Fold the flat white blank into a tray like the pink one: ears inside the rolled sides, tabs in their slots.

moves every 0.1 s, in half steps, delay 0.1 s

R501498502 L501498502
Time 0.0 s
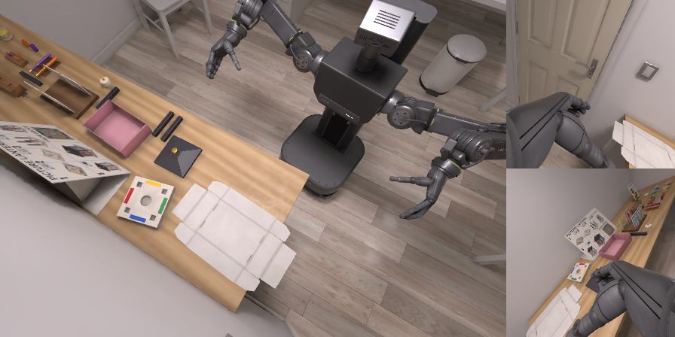C568 R475658396510538408405530502080t513490603i518589604m503590605r489590602l476588586e502671501 L593668297414550495488490599080t513510603i518411604m503411605r489410602l476412586e693679342

R501496502 L501496502
R501488502e500490500 L501488502e500490500
R501478502e500480500 L501478502e500480500
R501464502e500466500 L501466502e500466500
R502452503e500454500 L501454502e500454500
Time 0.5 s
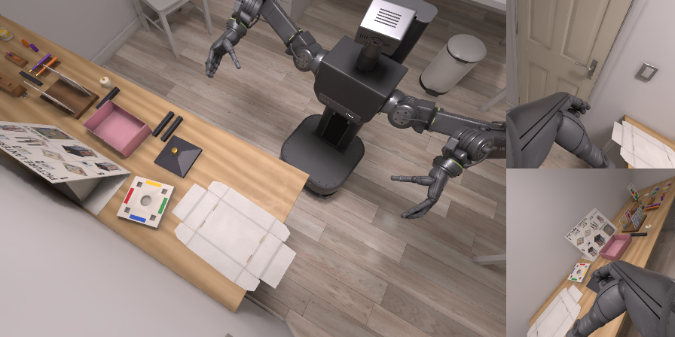C568 R475655395510538408405531502080t513490603i518589604m503590605r489590602l476588586e502669501 L593665297414550495488490599080t513510603i518411604m503411605r489410602l476412586e692676342

R502442503e502444499 L501442502e499442503
R502434503e504438500 L501434502e499436506
R503440501e502442499 L502440503e499442503
R503442501e502444499 L502440503e501444502
R501448502e500448500 L501446502e502450499
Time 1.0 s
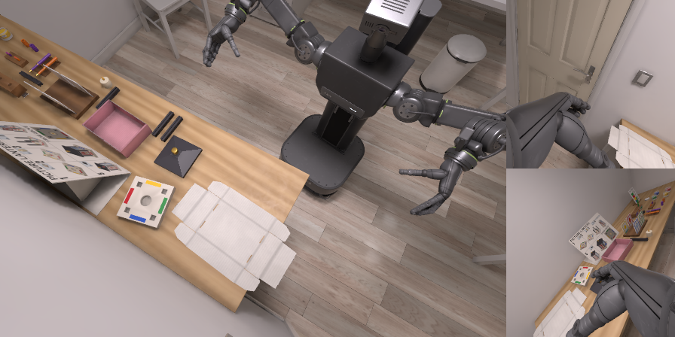C568 R475643396510538408405530502080t513490603i518589604m503590605r489590602l476588586e503657501 L593653297414551495488490599080t513510603i518411604m503411605r489410602l476412586e692664343

R501446502e500448500 L501446502e500448500
R501448502e500450500 L501448502e500450500
R501450502e500450500 L501450502e500450500
R501450502e498452501 L503450501e502452499
R501448502e500448500 L503448501e500448500
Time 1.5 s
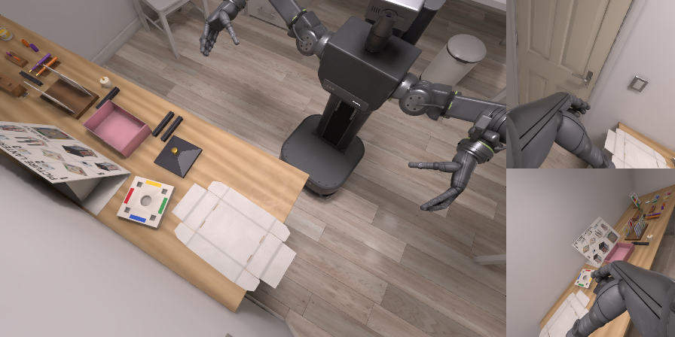C568 R475632395510538408405531502080t513490603i518589604m503590605r489590602l476588586e503646501 L593643297414550495488490599080t513510603i518411604m503411605r489410602l476412586e692653343

R501446502e500448500 L501446502e500448500
R501448502e500450500 L501448502e500448500
R501450502e498452501 L501450502e500452500
R501448502e500450500 L501448502e500450500
R501450502e500450500 L502450503e500452500
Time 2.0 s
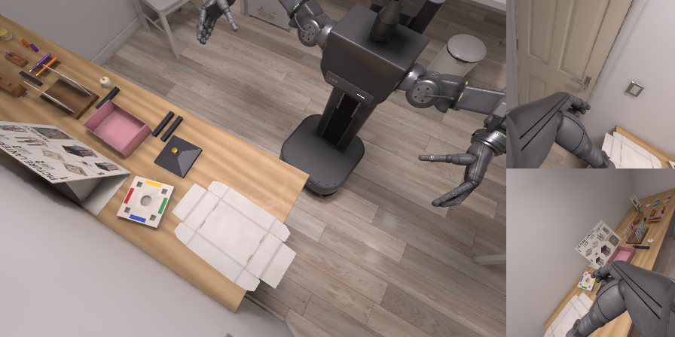C568 R475622395510538408405531502080t513490603i518589604m503590605r489590602l476588586e502636501 L593632297414550495488490599080t513510603i518411604m503411605r489410602l476412586e692643343

R502448503e501450502 L502448503e500450500
R502450503e500450500 L502448503e500450500
R502450503e498450501 L501448502e500450500
R501446502e500448500 L501446502e500448500
R501448502e500448500 L501448502e500450500
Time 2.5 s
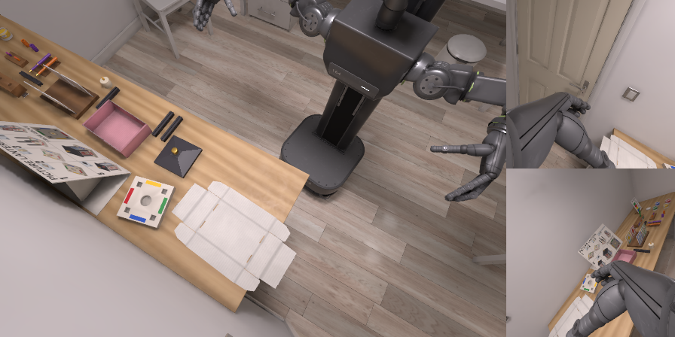C568 R475611396510538408405531502080t513490603i518589604m503590605r489590602l476588586e502625501 L593621297414550495488490599080t513510603i518411604m503411605r489410602l476412586e692632343

R501448502e500448500 L501448502e500450500
R501450502e498450501 L501450502e502452499
R502456503e497454502 L501456502e502458496
R502466503e495464503 L501466502e501468494
R503478501e497478502 L501480502e502480496
